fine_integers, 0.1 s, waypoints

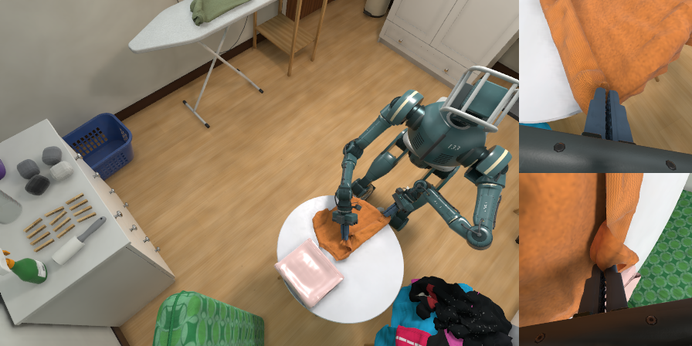R 624 -6 747, 50 63 -60, -16 75 65, 4. L 374 59 739, 69 -14 -71, -62 -62 -48, 3. Base. Camera 1215 -14 2134, -34 -33 -88, -73 68 2
62394,-627,74673,499,24027,9586,375,37360,5931,73925,-24252,12517,-10753,326,0,0,0

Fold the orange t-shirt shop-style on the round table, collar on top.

62345,-953,74379,563,23983,9740,0,37248,5818,73698,-23815,12963,-10523,502,36,-22,0
